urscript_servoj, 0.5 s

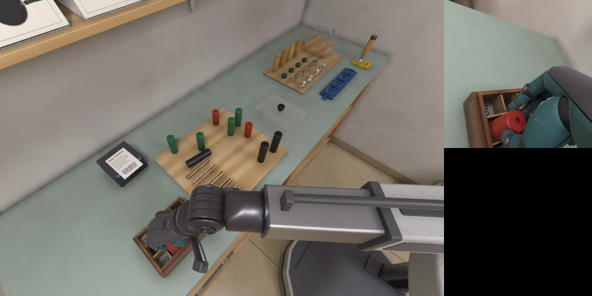R joints -39 89 158 4 -54 -6, 611 487 965, -2 -1 -100, 72 69 -3, 22, tips 15 28 122, 24 65 123, 6 65 123, -8 29 64, -17 31 56. Torso joints 676. Base. Camera 438 480 1538, 39 -43 -81, -74 -67 0
servoj([-0.6791, 1.5597, 0.158, 0.0677, -0.9429, -0.1008])
rq_move(194)
set_thumb([0.015, 0.028, 0.122])
set_index([0.024, 0.065, 0.123])
set_middle([0.006, 0.065, 0.123])
set_ring([-0.008, 0.029, 0.064])
set_little([-0.017, 0.031, 0.056])
set_torso([0.676])
set_base([0.000, 0.000, 0.0000])

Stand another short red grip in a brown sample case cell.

servoj([-0.6821, 1.5610, 0.158, 0.0549, -0.9434, -0.0814])
rq_move(184)
set_thumb([0.015, 0.026, 0.122])
set_index([0.024, 0.067, 0.123])
set_middle([0.006, 0.067, 0.123])
set_base([0.000, 0.000, -0.0002])
